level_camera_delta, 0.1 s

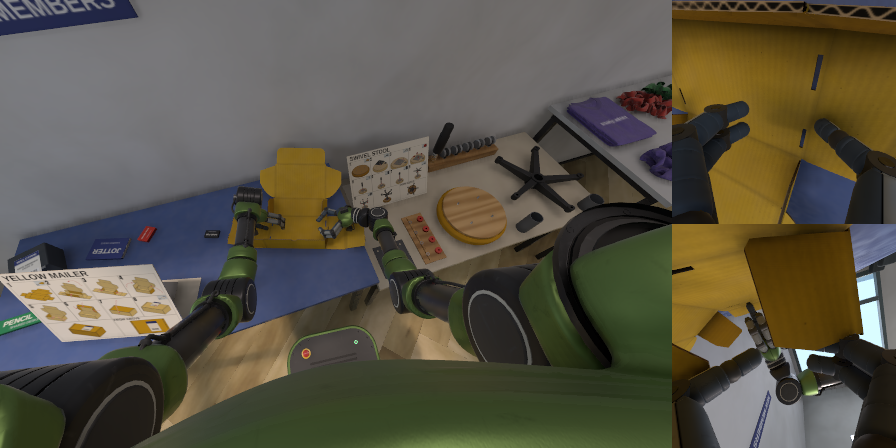R -71 826 455, -94 20 -27, 23 -21 -95, 40, tips 0 -29 130, 12 29 130, -12 28 131. L -257 871 478, 39 91 9, -92 39 3, 64, tips 0 39 143, 12 -42 144, -12 -42 144. Base. Camera 904, 0 87 49, 100 0 0

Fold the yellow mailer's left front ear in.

R500508495503500502499t500500499i500498500m500500500 L496508471499489499504t500505501i500500500m500500500 B500500500
